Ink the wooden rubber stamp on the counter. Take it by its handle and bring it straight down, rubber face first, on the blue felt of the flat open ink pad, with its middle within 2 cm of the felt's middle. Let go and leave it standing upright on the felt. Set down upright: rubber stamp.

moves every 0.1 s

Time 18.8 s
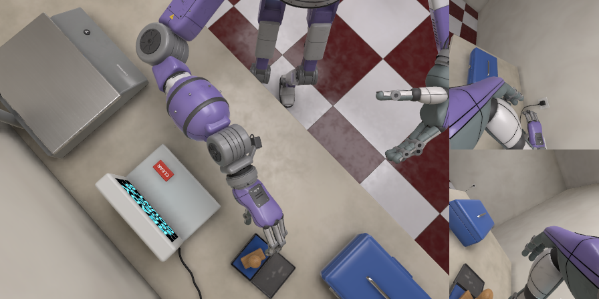C583 R519702228498576435567453443070t515504625i521589625m504589626r488590622e462696332 L570651278407510466465460585096t515512623i521394624m504394625r487393622e639703318

done
